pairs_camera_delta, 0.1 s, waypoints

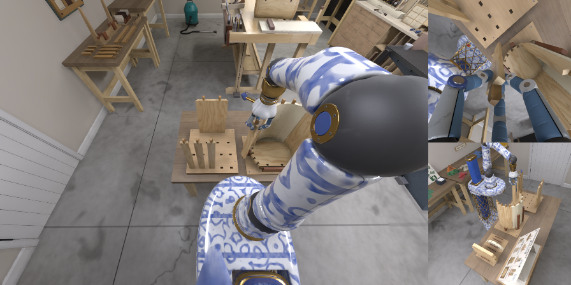R 186 -72 623, 0 52 86, 93 -31 19, 6, tips 0 -20 146, 5 3 146, -6 3 146. Base. Head 0 58. Camera 861, 0 -53 -85

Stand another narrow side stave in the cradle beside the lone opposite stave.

position x=+37 y=-40 z=+26 rotation rx=+0.7 ry=+13.1 rz=+21.1 grip=+2 thumb thumb_x=+0 thumb_y=+16 thumb_z=-7 index index_x=-20 index_y=-12 index_z=-15 middle middle_x=+19 middle_y=-11 middle_z=-14 | base forward=+0 left=+0 turn_left=+0.0 | head pan=+0.6 tilt=+0.0
